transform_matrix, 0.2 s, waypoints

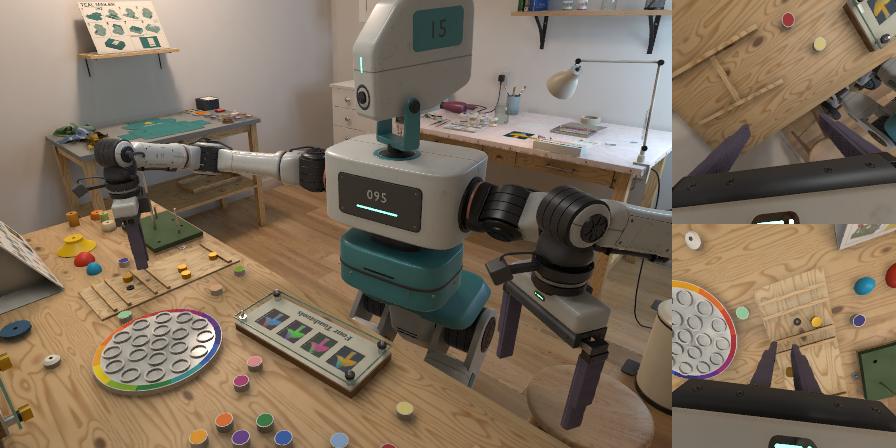R 436 -463 89, -1 1 -100, -57 -82 0, 26. L 346 394 125, -1 -1 -100, -58 -82 2, 128. Base. Camera 907 479 617, -71 -55 -43, -60 80 -3
right matrix: 0.822 -0.569 -0.008 0.436 -0.569 -0.822 0.011 -0.463 -0.013 -0.005 -1.000 0.089; gripper: 0.026
left matrix: 0.817 -0.576 -0.008 0.346 -0.576 -0.817 -0.013 0.394 0.001 0.015 -1.000 0.125; gripper: 0.128
base: 0.000 0.000 0.000

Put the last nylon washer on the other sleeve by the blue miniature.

right matrix: 0.832 -0.555 0.000 0.457 -0.555 -0.832 0.003 -0.507 -0.002 -0.002 -1.000 0.052
left matrix: 0.808 -0.589 -0.010 0.346 -0.589 -0.808 -0.011 0.393 -0.002 0.015 -1.000 0.126
